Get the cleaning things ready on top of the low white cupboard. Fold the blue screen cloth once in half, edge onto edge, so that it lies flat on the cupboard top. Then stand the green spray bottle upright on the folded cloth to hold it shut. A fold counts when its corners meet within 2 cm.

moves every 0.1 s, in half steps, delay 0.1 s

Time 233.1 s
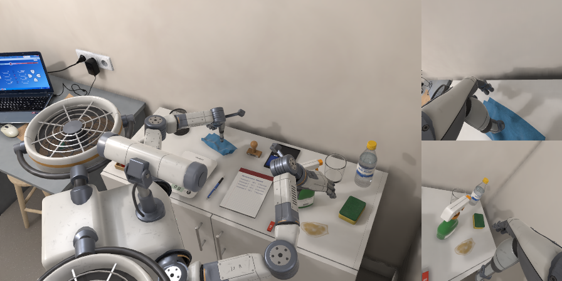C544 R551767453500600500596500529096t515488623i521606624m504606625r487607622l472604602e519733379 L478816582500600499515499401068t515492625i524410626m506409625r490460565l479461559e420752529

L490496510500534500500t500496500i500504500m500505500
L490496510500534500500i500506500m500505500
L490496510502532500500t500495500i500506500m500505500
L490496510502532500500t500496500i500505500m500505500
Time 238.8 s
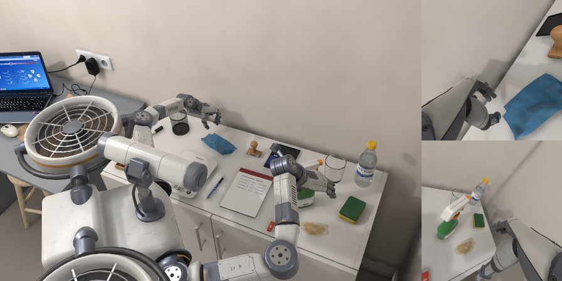C544 R551767453500600500596500529096t515488623i521606624m504606625r487607622l472604602e519733379 L471812591501600502419502441031t515476624i523430625m506430626r491460566l479461559e409744527

L504502497498492498500t500502500i500498500m500498500
L505502495498480498500t500504500i500496500m500496500
L506502491500472500500
L508504490500466500500t500505500i500496500m500496500
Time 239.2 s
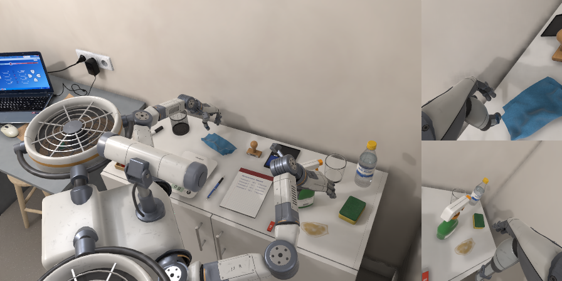C544 R551767453500600500596500529096t515488623i521606624m504606625r487607622l472604602e519733379 L471812591501600501425501434036t515479624i523427625m506427626r491460566l479461559e409744527

L508504490498464500500
L508502490498464500500t500504500i500496500m500496500
L508502490500464500500
L511504492500464498500t500504500i500496500m500496500
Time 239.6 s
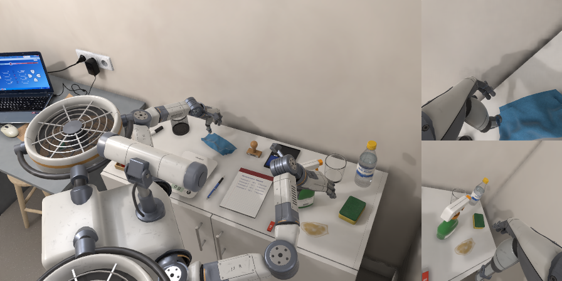C544 R551767453500600500596500529096t515488623i521606624m504606625r487607622l472604602e519733379 L473813588500600500445500417045t515483624i524423625m506423626r491460566l479461559e408743527

L511504492500462498500
L510502490500462500500t500504500i500496500m500497500
L510502490500464500500m500498500
L509502492498464500500t501504500i500496500m500496500
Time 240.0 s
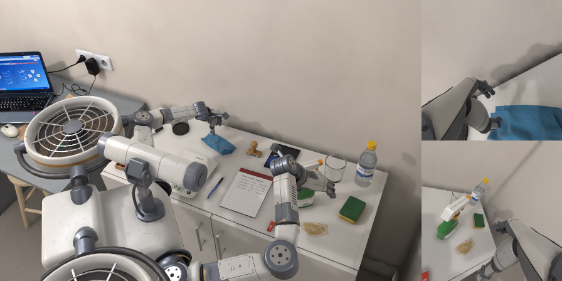C544 R551767453500600500596500529096t515488623i521606624m504606625r487607622l472604602e519733379 L475814586501600500470501405053t514487624i524419625m506419626r491460566l479461559e410745528

L508504490498464498500
L508504490500464500500t500504500i500496500m500496500
L508502490500464500500t500503500
L510504490500464500500t500504500i500496500m500496500e529512504
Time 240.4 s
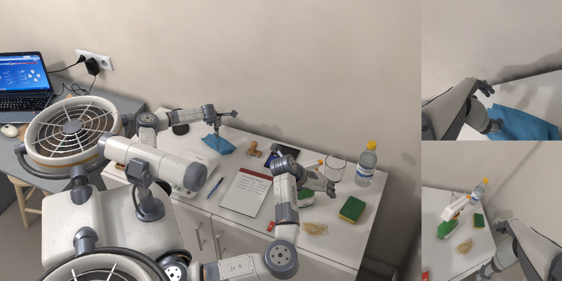C544 R551767453500600500596500529096t515488623i521606624m504606625r487607622l472604602e519733379 L477814584501600500496500400061t515491624i524415626m506415626r491460566l479461559e414748528

L508504490500464500500e531512502
L509502492498464500500t500504500i500497500m500496500
L508506490498464500500i500498500
L510504490500464500500t500504500i500497500m500497500
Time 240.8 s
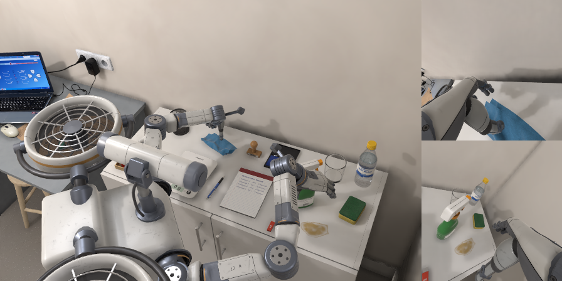C544 R551767453500600500596500529096t515488623i521606624m504606625r487607622l472604602e519733379 L478815582500600499523499403069t515495624i524411626m506411626r491460566l479461559e421752529

L508502490500466500500
L508506490498468500500
L505518495500476500500
L504528497500486500500
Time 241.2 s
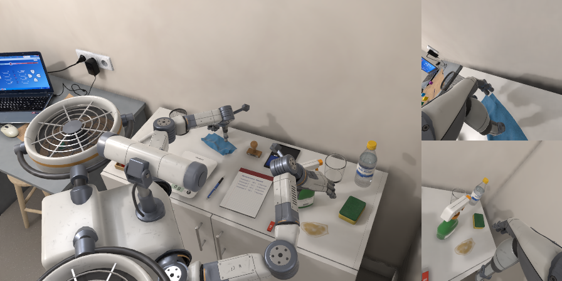C544 R551768453500600500596500529096t515488623i521606624m504606625r487607622l472604602e519733379 L480816580501600499547498412074t515498624i524409626m506409626r491460566l479461559e429755528

L500530500
L500526500
L500520500
L500514500
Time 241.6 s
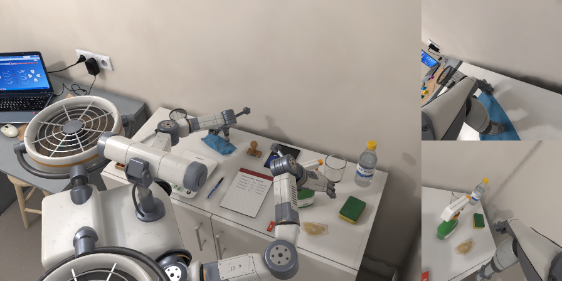C544 R551767453500600500596500529096t515488623i521606624m504606625r487607622l472604602e519733379 L480822580501600499550499414074t515498624i524409626m506409626r491460566l479461559e432758528

L502510500
Lt500502500i500497500m500497500
L504510497t500502500m501496500
L503510495t501505500i500496500m501493500
L505510495500498500500m501494501
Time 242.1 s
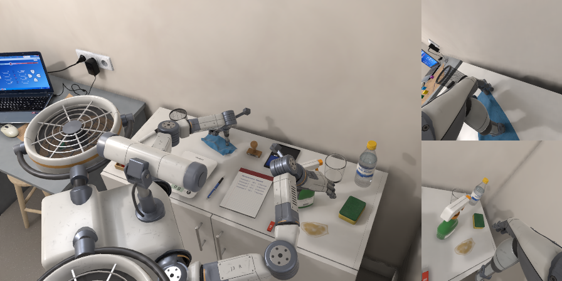C544 R551767453500600500596500529096t515488623i521606624m504606625r487607622l472604602e519733379 L480822580501600499550499414077t514499624i524407626m506408625r491460566l479461559e433759527

L503510495t501506500i500496500m500492501
L505510495t501506500m500492501
L503510495498500500500t501508499i500496500m500490500
L503512495498498500500i500498500
